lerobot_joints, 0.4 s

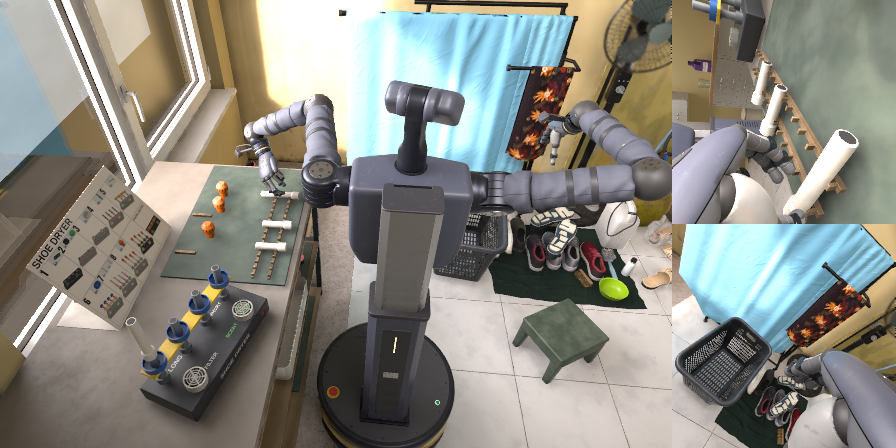R joints 36 117 -33 119 102 -49 17, 411 -460 261, 0 0 -100, 100 0 0, 96, tips 15 -12 123, 21 106 124, 4 106 125, -13 107 122, -28 104 102. L joints 98 6 125 75 -136 -101 99, 385 426 59, 0 -59 -81, 100 0 0, 34, tips 15 -22 124, 24 -71 125, 6 -71 125, -10 -40 66, -21 -39 60. Torso joints 650. Base. Camera -861 75 1113, 71 9 -70, 11 -99 -1
{"right_j1.pos": 36.2, "right_j2.pos": 117.2, "right_j3.pos": -32.6, "right_j4.pos": 119.0, "right_j5.pos": 102.3, "right_j6.pos": -49.4, "right_j7.pos": 16.5, "right_grip.pos": 100, "right_thumb_x.pos": 14.9, "right_thumb_y.pos": -12.0, "right_thumb_z.pos": 123.1, "right_index_x.pos": 21.1, "right_index_y.pos": 105.6, "right_index_z.pos": 124.2, "right_middle_x.pos": 3.9, "right_middle_y.pos": 106.3, "right_middle_z.pos": 125.3, "right_ring_x.pos": -12.6, "right_ring_y.pos": 106.7, "right_ring_z.pos": 121.6, "right_little_x.pos": -28.2, "right_little_y.pos": 104.4, "right_little_z.pos": 102.2, "left_j1.pos": 97.8, "left_j2.pos": 6.2, "left_j3.pos": 124.8, "left_j4.pos": 75.2, "left_j5.pos": -135.8, "left_j6.pos": -100.9, "left_j7.pos": 99.4, "left_grip.pos": 35, "left_thumb_x.pos": 15.1, "left_thumb_y.pos": -22.0, "left_thumb_z.pos": 124.0, "left_index_x.pos": 23.7, "left_index_y.pos": -71.0, "left_index_z.pos": 125.2, "left_middle_x.pos": 6.1, "left_middle_y.pos": -70.8, "left_middle_z.pos": 125.3, "left_ring_x.pos": -9.6, "left_ring_y.pos": -40.1, "left_ring_z.pos": 66.0, "left_little_x.pos": -21.0, "left_little_y.pos": -39.1, "left_little_z.pos": 59.6, "t1.pos": 649.5, "forward.pos": 0.0, "left.pos": 0.0, "turn_left.pos": 0.0}

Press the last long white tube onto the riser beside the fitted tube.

{"right_j1.pos": 36.2, "right_j2.pos": 117.2, "right_j3.pos": -32.6, "right_j4.pos": 119.0, "right_j5.pos": 102.3, "right_j6.pos": -49.4, "right_j7.pos": 16.5, "right_grip.pos": 100, "right_thumb_x.pos": 14.9, "right_thumb_y.pos": -12.0, "right_thumb_z.pos": 123.1, "right_index_x.pos": 21.1, "right_index_y.pos": 105.6, "right_index_z.pos": 124.3, "right_middle_x.pos": 3.9, "right_middle_y.pos": 106.3, "right_middle_z.pos": 125.3, "right_ring_x.pos": -12.6, "right_ring_y.pos": 106.7, "right_ring_z.pos": 121.6, "right_little_x.pos": -28.2, "right_little_y.pos": 104.3, "right_little_z.pos": 102.2, "left_j1.pos": 94.8, "left_j2.pos": 7.2, "left_j3.pos": 125.6, "left_j4.pos": 73.1, "left_j5.pos": -133.8, "left_j6.pos": -100.2, "left_j7.pos": 100.1, "left_grip.pos": 34, "left_thumb_x.pos": 15.0, "left_thumb_y.pos": -23.6, "left_thumb_z.pos": 124.0, "left_index_x.pos": 23.7, "left_index_y.pos": -69.0, "left_index_z.pos": 125.2, "left_middle_x.pos": 6.1, "left_middle_y.pos": -68.9, "left_middle_z.pos": 125.3, "left_ring_x.pos": -9.7, "left_ring_y.pos": -40.0, "left_ring_z.pos": 66.0, "left_little_x.pos": -21.6, "left_little_y.pos": -39.2, "left_little_z.pos": 59.0, "t1.pos": 649.6, "forward.pos": 0.2, "left.pos": 0.0, "turn_left.pos": 0.0}
